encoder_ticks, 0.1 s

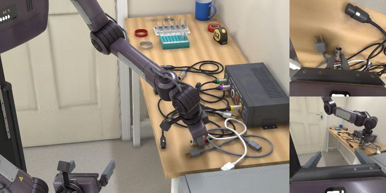R joints 60 33 -119 64 10 70 -144, 412 -44 110, -34 93 -14, 91 36 22, 110. L joints 17 19 -20 70 0 -83 67, 535 330 21, 5 39 -92, -80 57 20, 18. Torso joints 836. Camera 1126 -755 992, -50 67 -55, 80 60 0
2727,2426,692,2774,2167,2841,413,110,2244,2259,1819,2843,2045,1099,2812,18,836

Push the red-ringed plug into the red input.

2730,2429,690,2780,2167,2838,412,110,2158,2248,1927,2930,1995,1183,2821,14,835
